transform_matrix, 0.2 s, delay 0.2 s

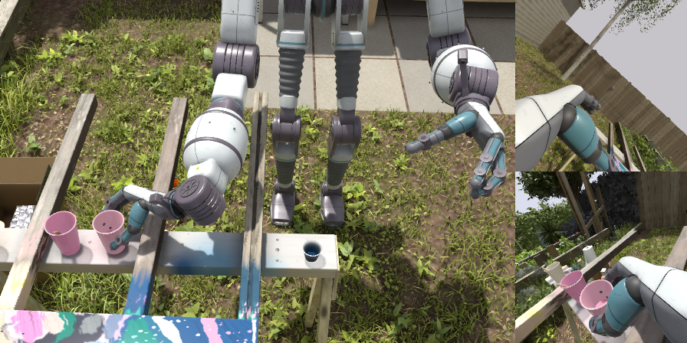R 722 -502 737, 38 -67 -64, -87 -50 0, 50, tips 22 19 153, 30 90 154, 6 89 155. L 777 175 1035, 64 -75 -17, -77 -62 -13, 119, tips 21 13 152, 30 -130 154, 6 -130 154. Camera 1498 -125 1747, -69 -4 -72, -5 100 0
right matrix: 0.318 -0.867 0.383 0.722 -0.555 -0.498 -0.667 -0.502 0.769 0.000 -0.639 0.737; gripper: 0.050; thumb: 0.022 0.019 0.153; index: 0.030 0.090 0.154; middle: 0.006 0.089 0.155
left matrix: 0.007 -0.769 0.639 0.777 -0.219 -0.625 -0.749 0.175 0.976 -0.135 -0.173 1.035; gripper: 0.119; thumb: 0.021 0.013 0.152; index: 0.030 -0.130 0.154; middle: 0.006 -0.130 0.154

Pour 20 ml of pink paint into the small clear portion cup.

right matrix: 0.347 -0.839 0.419 0.722 -0.536 -0.544 -0.645 -0.486 0.770 0.000 -0.639 0.788; gripper: 0.035; thumb: 0.021 0.027 0.153; index: 0.030 0.085 0.154; middle: 0.006 0.087 0.154
left matrix: 0.007 -0.769 0.640 0.777 -0.220 -0.625 -0.749 0.175 0.976 -0.135 -0.173 1.036
